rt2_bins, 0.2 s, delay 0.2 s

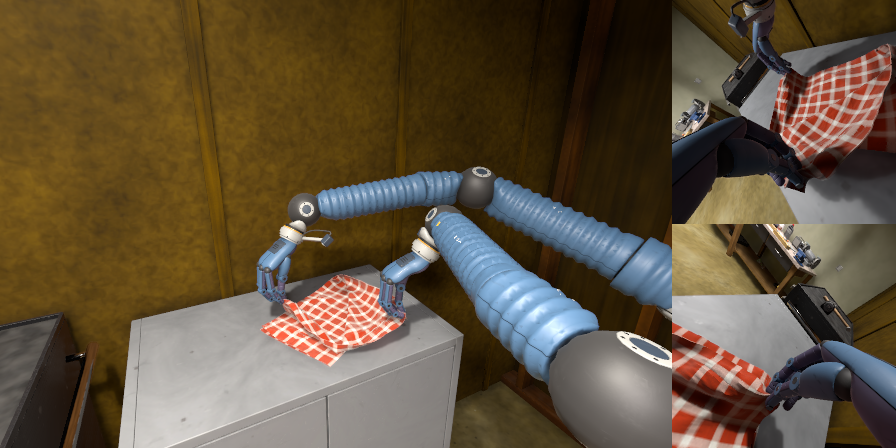R 927 -466 976, 0 0 -100, 78 62 0, 0, tips 14 32 144, 23 44 143, 6 46 142, -10 42 138. L 637 -398 976, -1 0 -100, -98 -20 1, 1, tips 14 -29 144, 24 -45 143, 5 -45 143, -10 -42 138. Camera 796 333 1455, -2 -94 -33, -100 2 -1

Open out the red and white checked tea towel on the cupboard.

0 128 128 128 128 128 128 255 128 128 128 128 128 128 128 128 128 128 128 128 128 128 128 128 128 128 254 128 128 128 128 128 128 128 128 128 128 128 128
